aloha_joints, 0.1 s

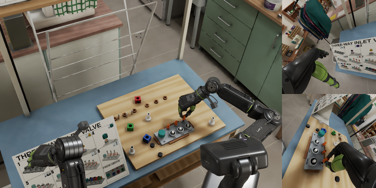R joints 114 118 -102 115 107 -71 -38, 292 -470 85, 5 2 -100, 83 55 5, 0, tips 15 36 123, 16 56 125, 7 45 63, -10 43 56, -22 42 51. L joints 116 29 -74 72 78 -97 41, 566 164 371, 0 0 -100, -100 0 0, 96, tips 15 12 123, 21 -106 124, 4 -106 125, -13 -107 122, -28 -104 102. Torso joints 391. Base. Camera 112 527 1287, 26 -63 -73, -91 -42 3
[2.032, 0.507, -1.299, 1.257, 1.361, -1.693, 0.718, 1.00, 0.015, 0.012, 0.123, 0.021, -0.106, 0.124, 0.004, -0.106, 0.125, -0.013, -0.107, 0.122, -0.028, -0.104, 0.102, 1.988, 2.067, -1.776, 2.002, 1.874, -1.236, -0.669, 0.00, 0.015, 0.036, 0.123, 0.016, 0.056, 0.125, 0.007, 0.045, 0.063, -0.010, 0.043, 0.056, -0.022, 0.042, 0.051, 0.391, 0.000, 0.000, 0.000]

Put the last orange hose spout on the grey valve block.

[2.032, 0.507, -1.298, 1.257, 1.361, -1.693, 0.718, 1.00, 0.015, 0.012, 0.123, 0.021, -0.106, 0.124, 0.004, -0.106, 0.125, -0.013, -0.107, 0.122, -0.028, -0.104, 0.102, 1.982, 2.068, -1.795, 1.997, 1.879, -1.225, -0.691, 0.00, 0.016, 0.040, 0.122, 0.017, 0.052, 0.124, 0.007, 0.045, 0.063, -0.010, 0.043, 0.056, -0.021, 0.042, 0.052, 0.391, 0.000, 0.000, 0.000]
